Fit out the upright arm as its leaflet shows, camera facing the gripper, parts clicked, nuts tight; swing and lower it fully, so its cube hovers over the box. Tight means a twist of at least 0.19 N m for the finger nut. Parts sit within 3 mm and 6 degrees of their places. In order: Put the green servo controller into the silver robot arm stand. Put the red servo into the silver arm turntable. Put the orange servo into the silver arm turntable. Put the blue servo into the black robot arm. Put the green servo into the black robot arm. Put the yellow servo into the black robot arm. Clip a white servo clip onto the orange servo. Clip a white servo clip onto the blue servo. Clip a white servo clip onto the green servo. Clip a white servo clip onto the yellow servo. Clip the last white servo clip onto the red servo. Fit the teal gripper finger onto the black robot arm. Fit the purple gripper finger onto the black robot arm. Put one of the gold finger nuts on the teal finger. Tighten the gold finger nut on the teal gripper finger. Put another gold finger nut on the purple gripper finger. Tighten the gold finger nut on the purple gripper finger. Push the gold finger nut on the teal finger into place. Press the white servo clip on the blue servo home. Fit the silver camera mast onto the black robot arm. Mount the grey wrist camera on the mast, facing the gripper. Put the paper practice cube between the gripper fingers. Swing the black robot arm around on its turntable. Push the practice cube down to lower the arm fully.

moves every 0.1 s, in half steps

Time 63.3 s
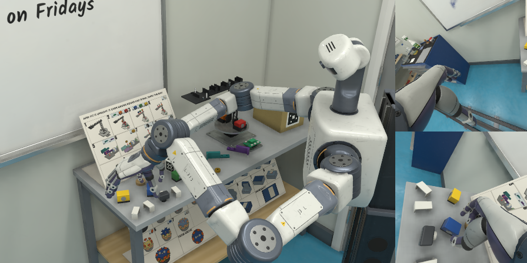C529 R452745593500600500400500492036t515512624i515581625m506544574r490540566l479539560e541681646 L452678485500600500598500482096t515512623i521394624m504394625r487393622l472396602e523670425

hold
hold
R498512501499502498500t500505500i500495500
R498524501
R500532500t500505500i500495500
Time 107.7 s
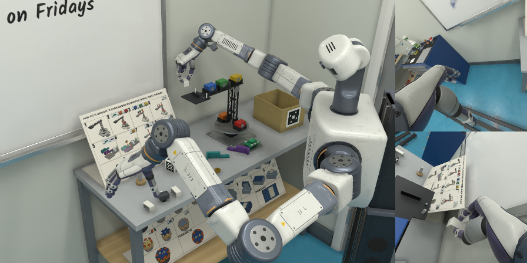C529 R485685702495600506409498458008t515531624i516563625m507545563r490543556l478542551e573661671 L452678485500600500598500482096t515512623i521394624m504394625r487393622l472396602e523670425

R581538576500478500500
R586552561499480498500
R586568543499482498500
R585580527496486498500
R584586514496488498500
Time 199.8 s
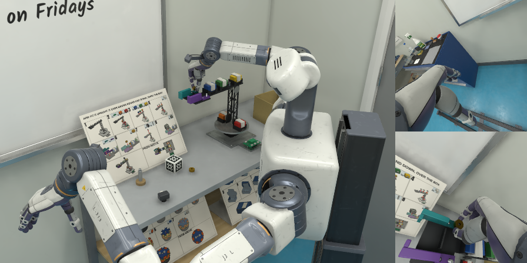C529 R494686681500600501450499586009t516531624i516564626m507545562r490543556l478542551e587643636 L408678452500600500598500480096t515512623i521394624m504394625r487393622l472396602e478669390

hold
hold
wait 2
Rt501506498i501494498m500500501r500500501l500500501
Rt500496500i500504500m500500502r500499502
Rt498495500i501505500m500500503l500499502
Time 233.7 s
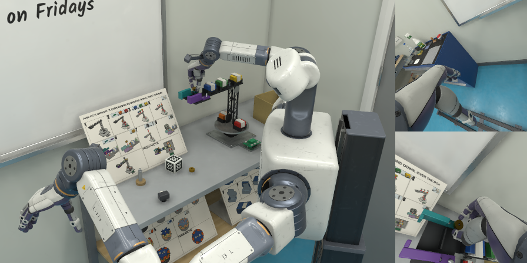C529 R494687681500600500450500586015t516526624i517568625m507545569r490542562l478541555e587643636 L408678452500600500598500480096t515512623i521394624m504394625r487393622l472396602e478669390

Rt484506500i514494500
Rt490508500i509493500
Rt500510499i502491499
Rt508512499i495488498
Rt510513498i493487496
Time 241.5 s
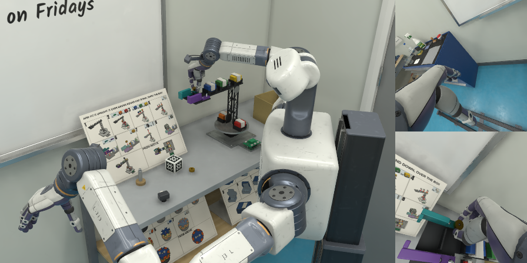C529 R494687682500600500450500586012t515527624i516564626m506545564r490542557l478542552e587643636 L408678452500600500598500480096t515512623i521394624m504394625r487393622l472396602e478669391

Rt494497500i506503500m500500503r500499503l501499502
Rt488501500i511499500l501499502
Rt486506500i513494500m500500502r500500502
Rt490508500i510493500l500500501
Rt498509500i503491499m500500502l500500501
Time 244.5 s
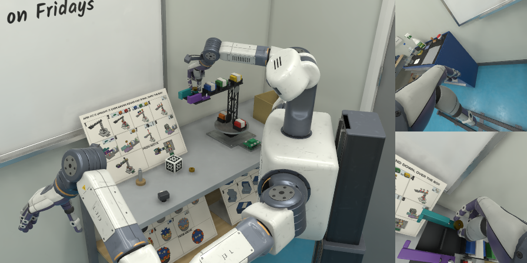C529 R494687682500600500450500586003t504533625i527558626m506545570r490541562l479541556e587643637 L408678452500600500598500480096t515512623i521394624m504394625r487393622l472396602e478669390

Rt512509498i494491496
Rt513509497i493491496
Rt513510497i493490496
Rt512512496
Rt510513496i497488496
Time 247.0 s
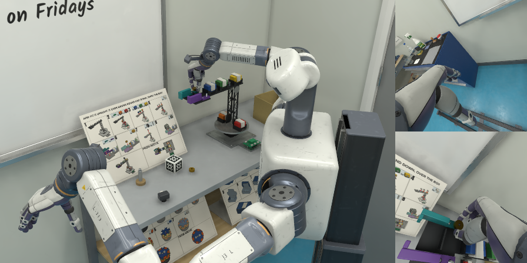C529 R494687682500600500450500586010t514529625i516562626m506545570r490541562l479541556e587643637 L408678452500600500598500480096t515512623i521394624m504394625r487393622l472396602e478669390

Rt504499500i499501500
Rt502496500i499504500
Ri499505500
Rt495497500i504503500
Rt488501500i510499500
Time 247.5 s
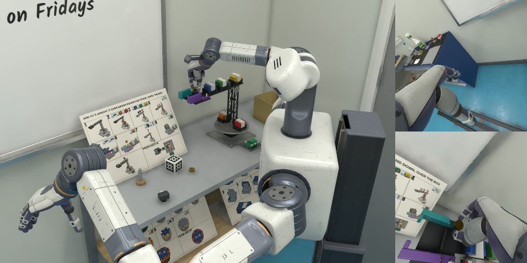C529 R494687682500600500450500586016t514525625i517567626m506545570r490541562l479541556e587643637 L408678452500600500598500480096t515512623i521394624m504394625r487393622l472396602e478669390

Rt484505500i514495500
Rt487508499i513493499
Rt495509499i505492499
Rt504511499i497489498
Rt510513499i493487497
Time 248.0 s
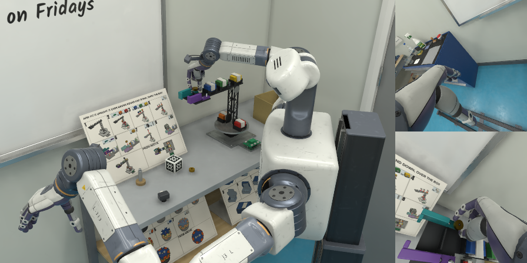C529 R494687682500600500450500586001t501535624i529557626m506545570r490541562l479541556e587643637 L408678452500600500598500480096t515512623i521394624m504394625r487393622l472396602e478669390

Rt512508500i494490497
hold
Rt511507499i494491497
Rt511508498i493491496
Rt512508497i493491496
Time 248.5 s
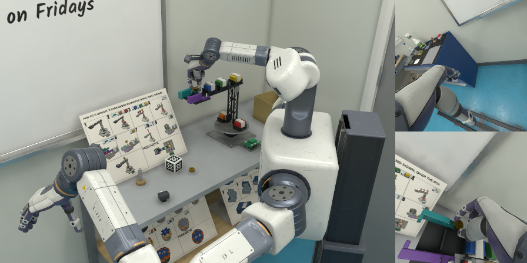C529 R494687682500600500450500586005t505532625i525559626m506545570r490541562l479541556e587643636 L408678452500600500598500480096t515512623i521394624m504394625r487393622l472396602e478669390

Rt513510496i494491495
Rt513511496i495490495
Rt512512496i495489496
hold
Rt505500500i497501500
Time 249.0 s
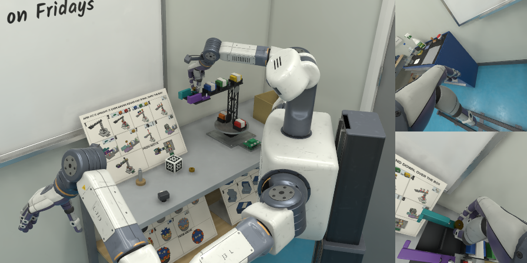C529 R494688682500600500450500586010t515529624i516563626m506545570r490541562l479541556e587643637 L408678452500600500598500480096t515512623i521394624m504394625r487393622l472396602e478669391

Rt503497500i499503500
Rt501496500i499504500
Rt498497500i502503500
Rt491499500i508501500
Rt485504500i513497500
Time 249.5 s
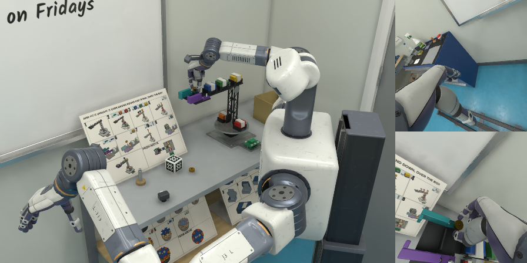C529 R494687682500600500450500586016t512525625i520566626m506545570r490541562l479541556e587643637 L408678452500600500598500480096t515512623i521394624m504394625r487393622l472396602e478669390

Rt485507500i514493500
Rt491508500i508492500
Rt501510499i500490498
Rt508512499i494488497
Rt510512498i493488496
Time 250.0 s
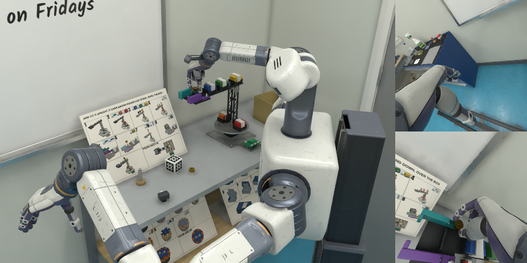C529 R494688682500600500450500586001t502535625i529557626m506545570r490541562l479541556e587643637 L408678452500600500598500480096t515512623i521394624m504394625r487393622l472396602e478669390

Rt511508499i494491497
hold
Rt511507498i494491496
Rt512508498i494491496
Rt513509497i493491496
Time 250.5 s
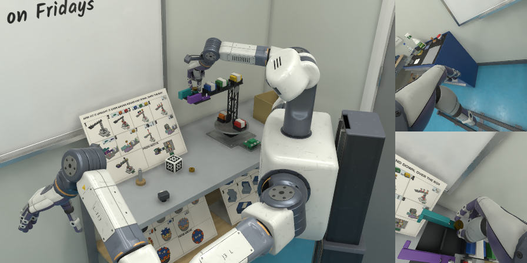C529 R494687682500600500450500586006t506532625i524559626m506545570r490541562l479541556e587643636 L408678452500600500598500480096t515512623i521394624m504394625r487393622l472396602e478669390

Rt513510497i494490496
Rt512512496i494489496
Rt510513496
Rt508514496
Rt503499500i498502500
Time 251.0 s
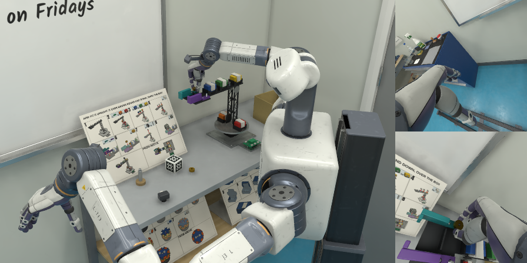C529 R494688682500600500450500586010t515529625i515562626m506545570r490541562l479541556e587643637 L408678452500600500598500480096t515512623i521394624m504394625r487393622l472396602e478669391

Rt502496500i499505500
Rt500496500i500505500
Rt494498500i505503500
Rt488502500i512498500
Rt485506500i515494500
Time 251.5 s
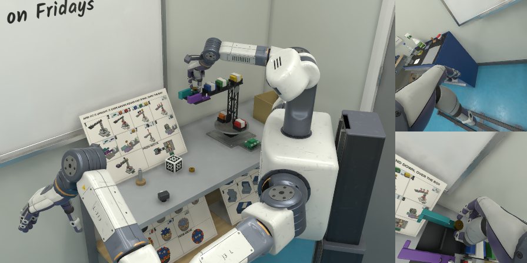C529 R494687682500600500450500586014t508526625i523566626m506545570r490541562l479541556e587643637 L408678452500600500598500480096t515512623i521394624m504394625r487393622l472396602e478669390

Rt488508499i511492499
Rt497509500i503491499
Rt506511499i496489498
Rt510513499i493487497
Rt511508499i494491497
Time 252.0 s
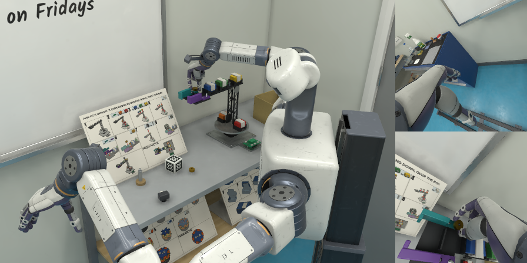C529 R494687682500600500450500586001t503535625i529557626m506545570r490541562l479541556e587643637 L408678452500600500598500480096t515512623i521394624m504394625r487393622l472396602e478669390

R500500500
Rt511507498i494491496
Rt512508498i494491496
Rt512509497i493491496
Rt512510497i493490496
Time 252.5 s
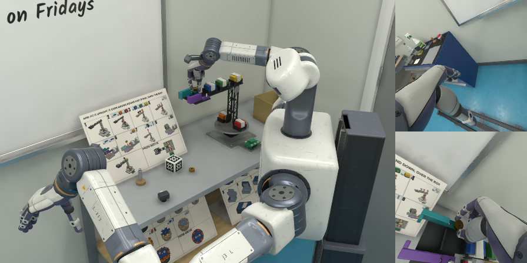C529 R494687682500600500450500586007t507531625i523560626m506545570r490541562l479541556e587643636 L408678452500600500598500480096t515512623i521394624m504394625r487393622l472396602e478669390

Rt512511496
Rt512512496i496488496
Rt510514496
Rt504500500i497501500
Rt502497500i498504500
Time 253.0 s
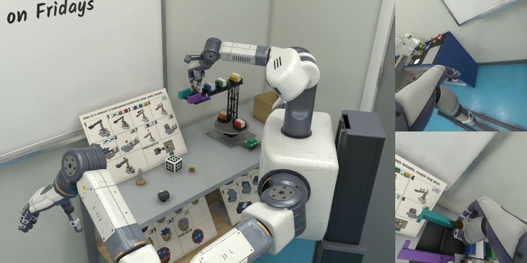C529 R494687682500600500450500586011t516528625i516563626m506545570r490541562l479541556e587643636 L408678452500600500598500480096t515512623i521394624m504394625r487393622l472396602e478669391

Rt501496500i499505500
Rt497497499i503503499
Rt490500500i509500500
Rt485505500i514496500
Rt485507500i513493500
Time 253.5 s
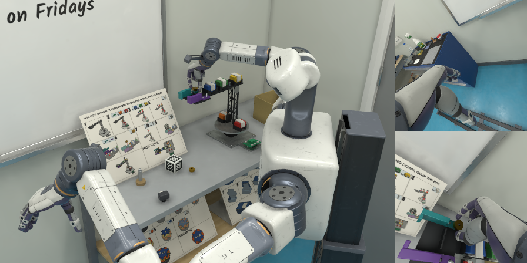C529 R494687682500600500450500586012t505527625i526565626m506545570r490541562l479541556e587643636 L408678452500600500598500480096t515512623i521394624m504394625r487393622l472396602e478669390

Rt493509500i507492499
Rt502511499i498490498
Rt509513499i493487497
Rt512508499
Ri495491497
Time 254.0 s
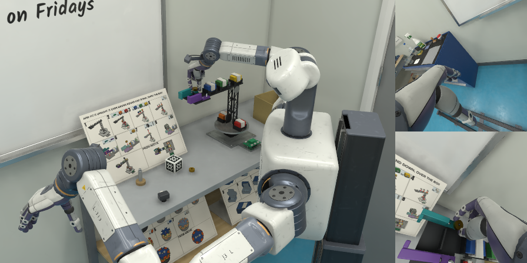C529 R494687682500600500450500586002t503535625i528557626m506545570r490541562l479541556e587643636 L408678452500600500598500480096t515512623i521394624m504394625r487393622l472396602e478669391

Ri495491496
Rt511508498i494491496
Rt512508498i493491496
Rt513509497i493491496
Rt513511497i494490496
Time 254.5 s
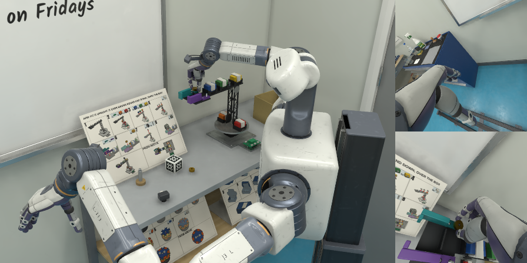C529 R494687682500600500449500586008t508530625i521561626m506545570r490541562l479541556e587643636 L408678452500600500598500480096t515512623i521394624m504394625r487393622l472396602e478669390

Rt512512496i495489496
hold
Rt505500499i497500499
Rt503498500i499503500
Rt502496500i499505500
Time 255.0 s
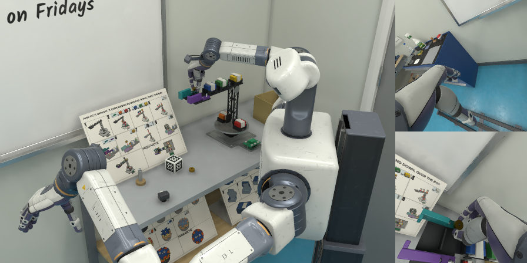C529 R494687682500600500450500586012t516527625i515564626m506545570r490541562l479541556e587643636 L408678452500600500598500480096t515512623i521394624m504394625r487393622l472396602e478669391

Rt499497500i501504500
Rt492498500i506501500
Rt486503500i512497500
Rt484507500i514493500
Rt490508499i510492499
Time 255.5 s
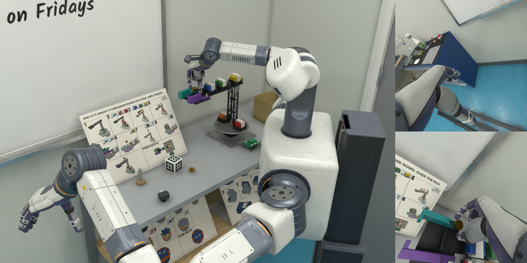C529 R494687682500600500450500586010t502529625i529563626m506545570r490541562l479541556e587643636 L408678452500600500598500480096t515512623i521394624m504394625r487393622l472396602e478669390

Rt499510499i502491498
Rt507512499i495488497
Rt510512499i492487497
Rt511508500i494491498
Rt511507499
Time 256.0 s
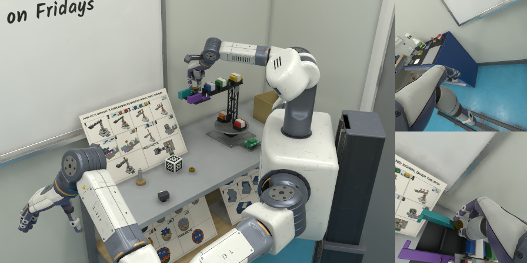C529 R494687682500600500450500586002t503534625i527557626m506545570r490541562l479541556e587643636 L408678452500600500598500480096t515512623i521394624m504394625r487393622l472396602e478669390

Rt512508498i495492496
Ri494491496
Rt512509497i493491495
Rt513510497i494490496
Rt513511496i494489496
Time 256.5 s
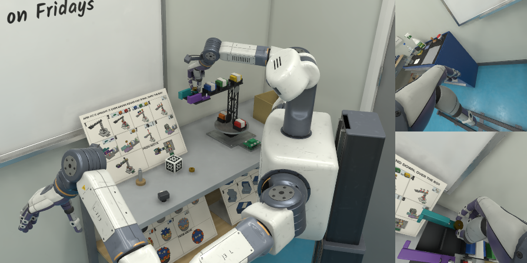C529 R494687682500600500450500586008t509530625i521561626m506545570r490541562l479541556e587643636 L408678452500600500598500480096t515512623i521394624m504394625r487393622l472396602e478669390

hold
Rt509514496
Rt504499500i498501500
Rt502496500i498504500
Ri499505500
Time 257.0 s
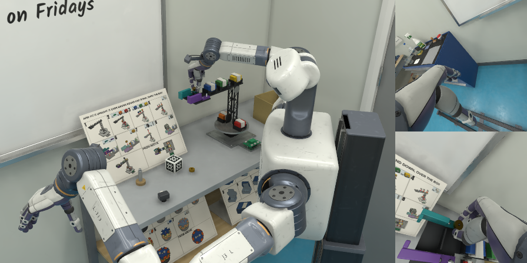C529 R494687682500600500450500586013t516527625i515565626m506545570r490541562l479541556e587643636 L408678452500600500598500480096t515512623i521394624m504394625r487393622l472396602e478669391

Rt495497500i504503500
Rt489501500i511500500
Rt484505500i514495500
Rt486508499i512493499
Rt495509500i505491499
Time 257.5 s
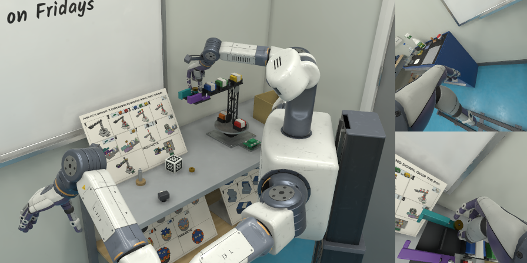C529 R494687682500600500450500586008t500530624i530561626m506545570r490541562l479541556e587643636 L408678452500600500598500480096t515512623i521394624m504394625r487393622l472396602e478669390

Rt504511499i497489498
Rt510513499i493487497
Rt512508499i494490497
Ri495491497
Ri494491496
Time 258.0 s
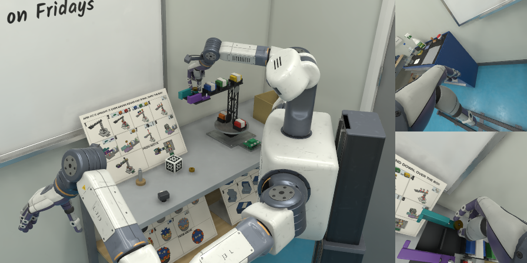C529 R494687682500600500450500586002t503534625i528557626m506545570r490541562l479541556e587643636 L408678452500600500598500480096t515512623i521394624m504394625r487393622l472396602e478669391

Rt511508498
Rt512509498i493491496
Rt513510497i494491496
Rt513511497i494490496
Rt512512496i495489496
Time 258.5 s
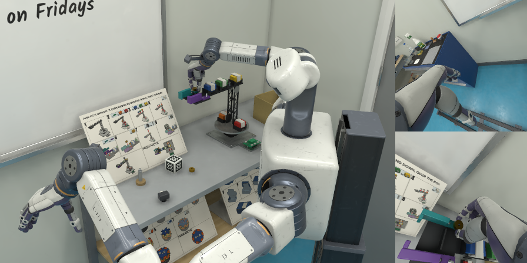C529 R494687682500600500450500586009t511530625i519562626m506545570r490541562l479541556e587643636 L408678452500600500598500480096t515512623i521394624m504394625r487393622l472396602e478669390

Rt510513496
Rt505500499i497501500
Rt503497500i499503500
Rt502496500i499505500
Rt498497500i502503500
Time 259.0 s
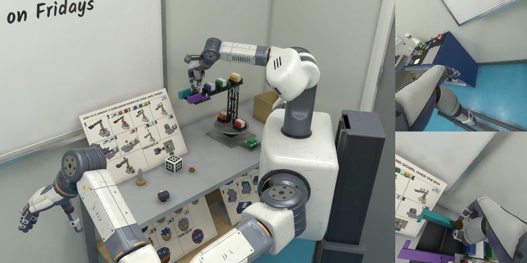C529 R494687682500600500450500586014t517526625i515566626m506545570r490541562l479541556e587643636 L408678452500600500598500480096t515512623i521394624m504394625r487393622l472396602e478669390

Rt491499500i508501500
Rt485504500i513496500
Rt485507499i514493499
Rt492509499i508492499
Rt501510499i500491498
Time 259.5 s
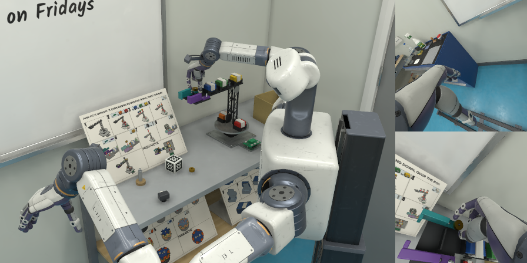C529 R494687682500600500450500586005t500532624i531559625m506545570r490541562l479541556e587643636 L408678452500600500598500480096t515512623i521394624m504394625r487393622l472396602e478669390

Rt508512499i494488497
Rt510512499i493488497
Rt510508500i494491498
Rt510507499i494491497
Rt511507498i494491496
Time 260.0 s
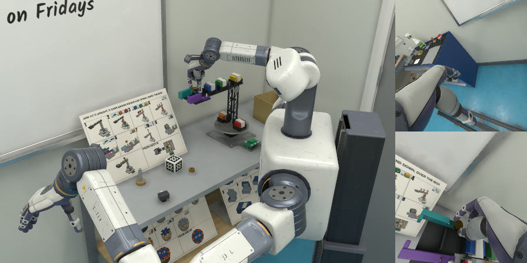C529 R494687682500600500450500586003t503534625i527558626m506545570r490541562l479541556e587643636 L408678452500600500598500480096t515512623i521394624m504394625r487393622l472396602e478669390

Rt512508498i494491496
Rt513509497i494491496
Rt513511497i494490496
Rt512512496i494489496
Rt511513496
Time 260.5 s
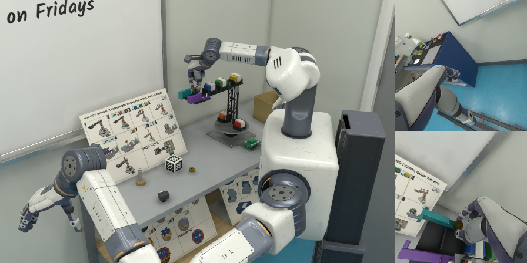C529 R494687682500600500450500586009t512529625i517562626m506545570r490541562l479541556e587643636 L408678452500600500598500480096t515512623i521394624m504394625r487393622l472396602e478669390

hold
Rt504499500i499502500
Rt501496500i499505500
Rt499496500i500505500
Rt493498499i505502499
